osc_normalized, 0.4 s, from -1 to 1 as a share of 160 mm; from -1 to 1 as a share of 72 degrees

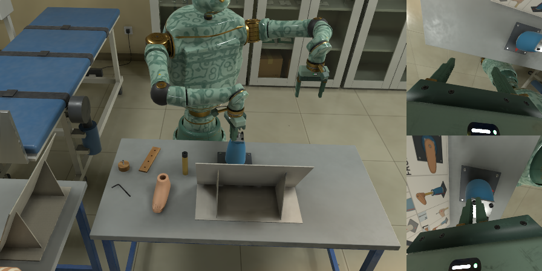R 498 -59 902, 0 0 -100, -100 5 0, 8. L 541 261 1063, 1 0 -100, -43 -90 0, 85. Base. Camera 1544 -666 1868, -71 32 -62, 40 92 1

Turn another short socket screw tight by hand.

[-0.002, 0.002, 0.005, -0.001, 0.001, -0.001, 0.57, 0.000, 0.000, 0.000, 0.000, 0.000, 0.000, -0.54, 0.000, 0.000, 0.000]
